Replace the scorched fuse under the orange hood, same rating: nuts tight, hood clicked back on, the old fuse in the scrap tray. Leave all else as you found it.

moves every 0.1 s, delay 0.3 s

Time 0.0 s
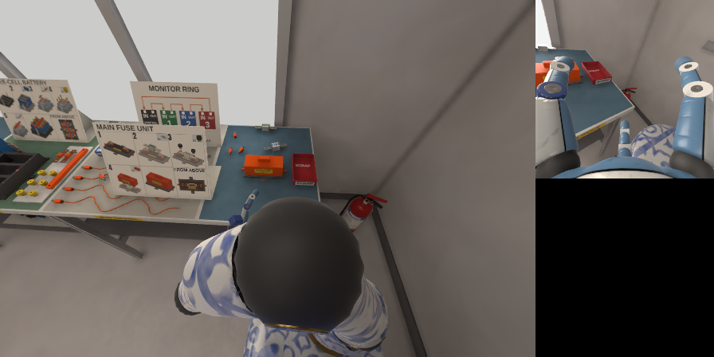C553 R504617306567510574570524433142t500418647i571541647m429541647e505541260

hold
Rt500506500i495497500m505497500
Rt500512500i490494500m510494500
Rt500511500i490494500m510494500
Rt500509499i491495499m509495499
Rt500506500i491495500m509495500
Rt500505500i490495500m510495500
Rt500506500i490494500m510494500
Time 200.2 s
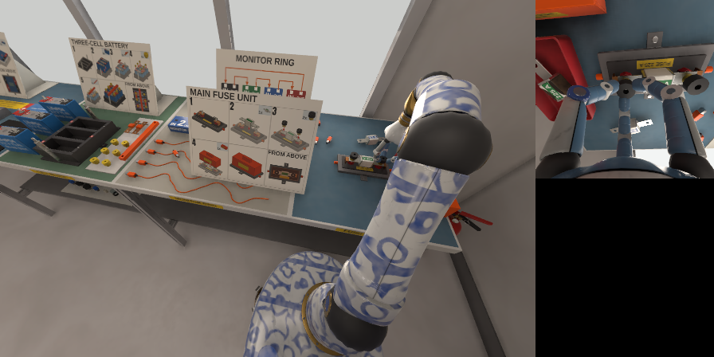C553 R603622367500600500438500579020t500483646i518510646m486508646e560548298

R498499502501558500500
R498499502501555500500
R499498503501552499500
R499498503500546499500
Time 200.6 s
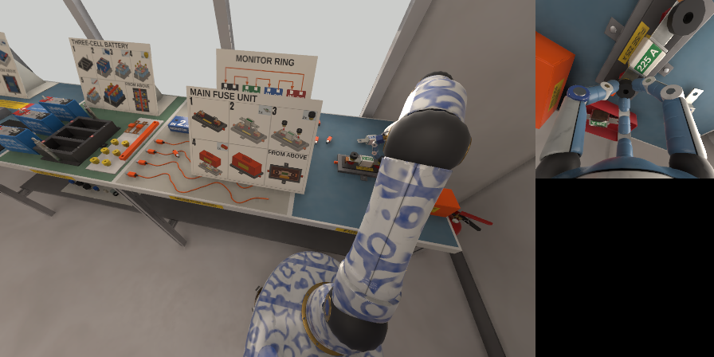C553 R603622367500600500523500597020t500483646i518510645m486507646e556548301

R499498503501541499500e491504507
R499498503501537499500
R499498504501534499500
R500498504501532499500
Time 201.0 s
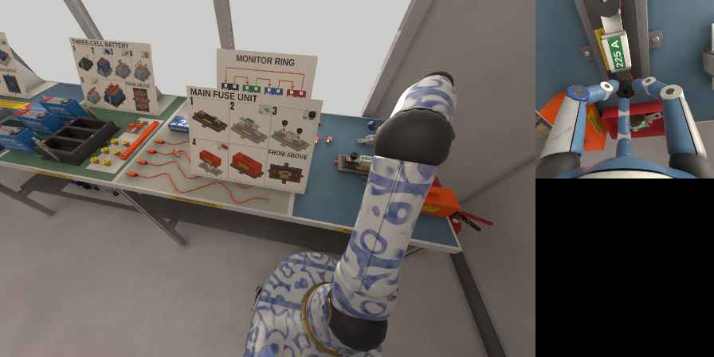C553 R602622366500600499583501556020t500482646i517510645m485507646e553550303

R500498504501532499500
R501498504501533499500
R501498504501533499500
R501498504501532499500
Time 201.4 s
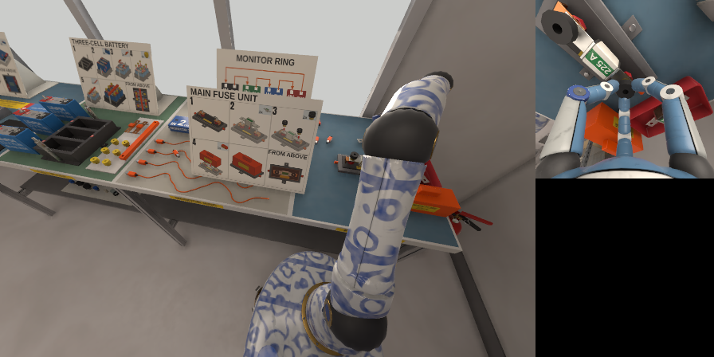C553 R602622366500600499600500508020t500482646i518509645m485508646e550551305

R502498504501531499500
R502498504501524499500i475492487m520483485
R502498503501516499500t500520489i475494487m519480484
R502498501501512499500i477496489m520478484
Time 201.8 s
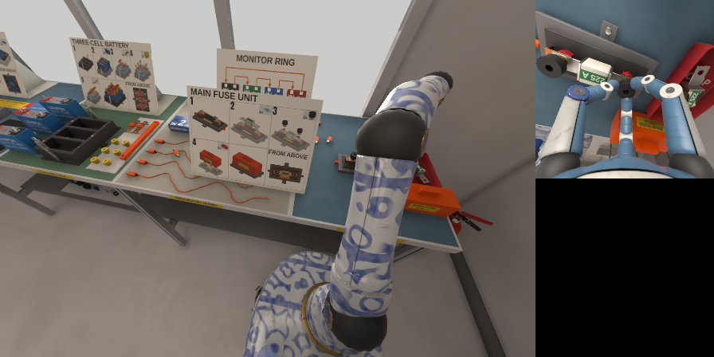C553 R602622366500600499592500461021t500483646i519506645m488512646e548552307

R502498501500511500500i477498489m519477484
R502498501500511500500
R502498501501512499500i476500488m518474483
R501498500501520499500i476502489m517473483
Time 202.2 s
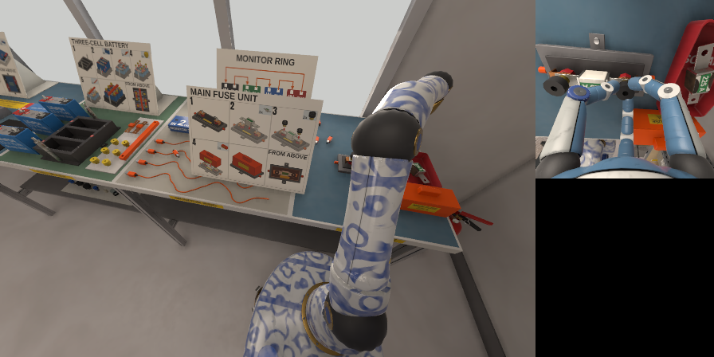C553 R602622367500600500580500440020t500484646i517504645m487514646e547553308

R501497500500527499500
R501497500500523499500i475504489m516470483
R500500499500490500500i475506489m515469483
R500500499t501518490i474507489m514467482
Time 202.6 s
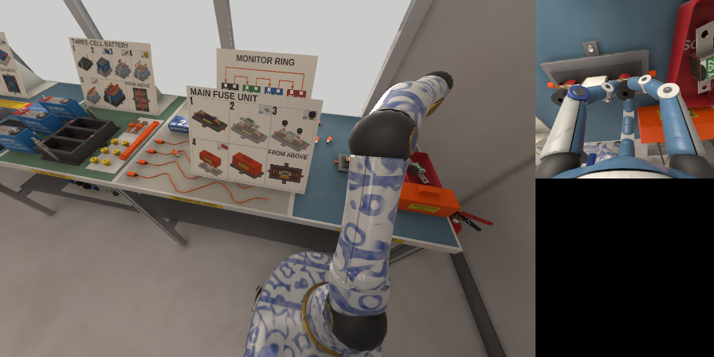C553 R602622367500600500563500422020t500484645i517503645m488515646e546553309

hold
Rt501518490i475507489
hold
Rt500510495i487501495m513483491
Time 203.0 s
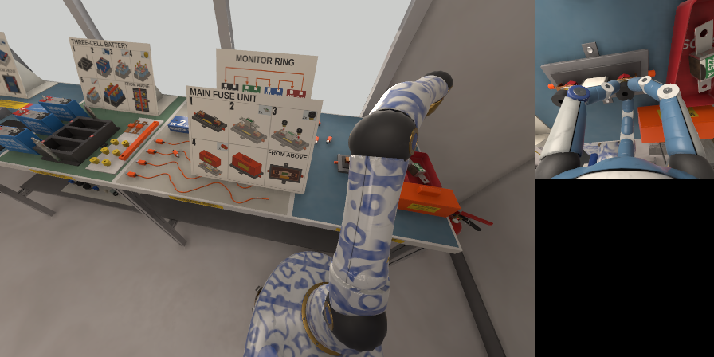C553 R602622367500600500566500425019t500484645i516504645m486514646e546553309

Rt500501500i499500500m501498500
Rt500499500i501500500m499500500
Rt500499500i501502500m498500500
Rt500498500i501503500m497500500
Rt500498500i501503500m497500500
Rt500491500i506508500m492502500
Rt500485500i513512501m487503500
R500496500t500482500i516514501m484505500
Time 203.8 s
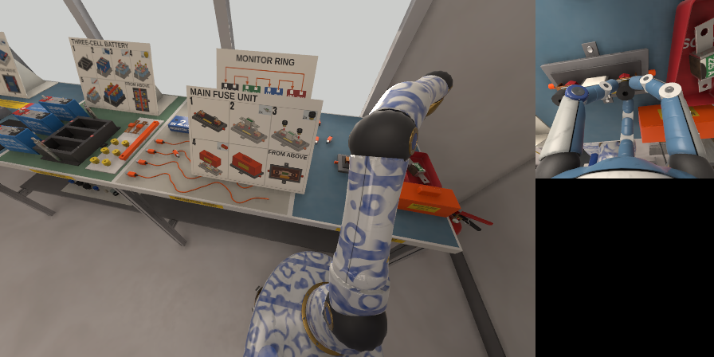C553 R602622367500600500565500424025t500481646i520505645m484516646e546553309

R500490500t500481500i516512501m482506500
R500481499501499500500t500485500i512509500m485506500
R501470498502498500500
R505467492505493499500
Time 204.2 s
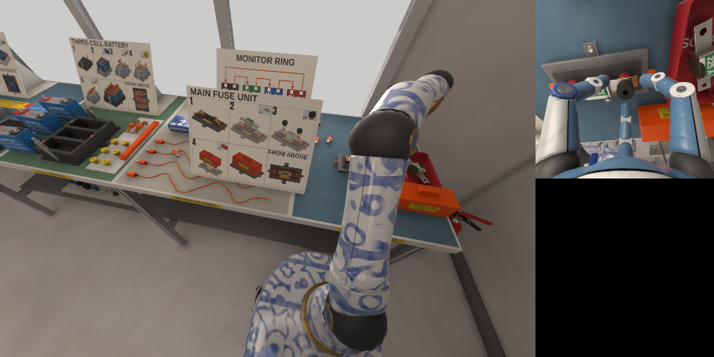C553 R602621367500600500565500424055t500464646i532517646m471519647e546553309

R511474481510483497500
R514483472515476494500
R515491468516473491500
R515496468516473489500
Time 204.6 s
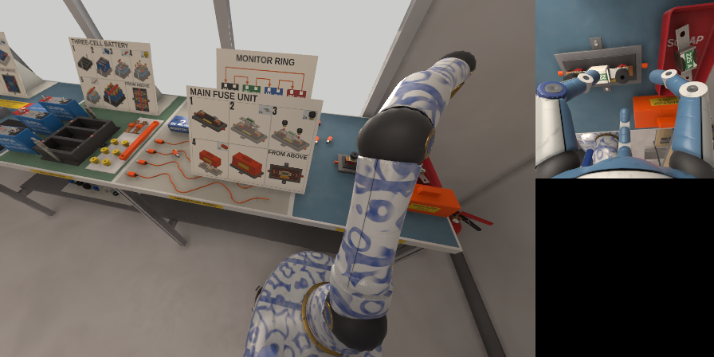C553 R604609364501600506572503430079t500453646i541524646m459524647e547549304

R515498469516474488500
R515498469515475487500
R515498469514476485500
R515498470514476483500
